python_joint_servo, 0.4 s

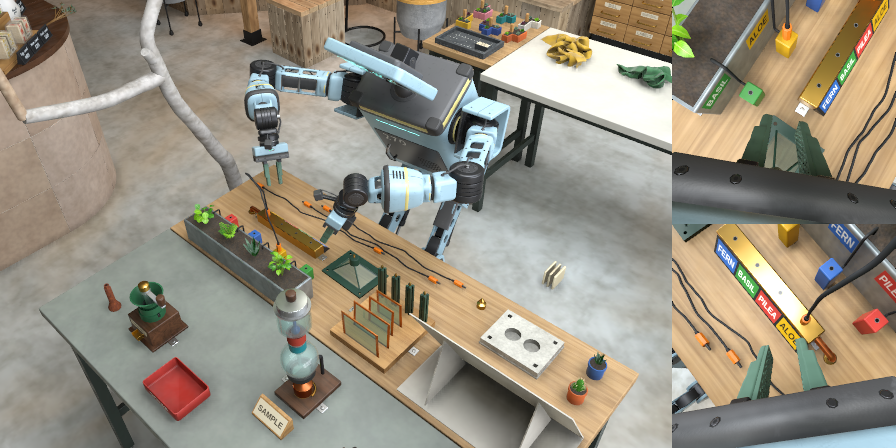R joints 138 65 -99 116 -84 64 -7, 524 -253 135, 32 34 -89, 83 -54 9, 28. L joints 132 25 -95 78 -74 65 -26, 634 59 138, 18 -41 -90, -97 -25 -8, 28. Torso joints 332. Base. Camera 1712 1013 1445, -57 -49 -66, -62 79 -5
right.servo_j([2.403, 1.131, -1.725, 2.018, -1.460, 1.125, -0.127])
right.gripper.move(0.028)
left.servo_j([2.305, 0.444, -1.663, 1.361, -1.295, 1.142, -0.454])
left.gripper.move(0.028)
torso.move(0.332)
base.move(0.000, 0.000, 0.000)

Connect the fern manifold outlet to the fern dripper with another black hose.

right.servo_j([2.542, 0.944, -1.755, 1.999, -1.402, 1.416, -0.065])
left.servo_j([2.463, 0.549, -1.761, 1.503, -1.305, 1.382, -0.488])
torso.move(0.330)
